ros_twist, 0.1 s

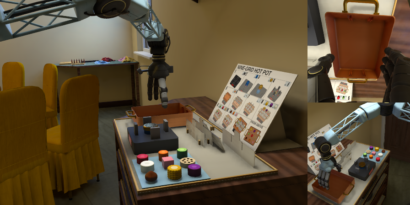R 850 223 122, 0 1 -100, 22 97 0, 144, tips 0 -85 176, 30 82 178, 0 82 178, -30 82 178. Camera 254 -1009 424, 40 89 -23, 90 -42 -4

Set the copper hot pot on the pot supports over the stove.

twist: {linear: {x: 0.012, y: -0.006, z: -0.072}, angular: {x: 0.00, y: 0.00, z: 0.00}}
gripper: {position: 0.144}
thumb: {thumb_x: 0.000, thumb_y: 0.000, thumb_z: 0.000}
index: {index_x: 0.000, index_y: 0.000, index_z: 0.000}
middle: {middle_x: 0.000, middle_y: 0.000, middle_z: 0.000}
ring: {ring_x: 0.000, ring_y: 0.000, ring_z: 0.000}
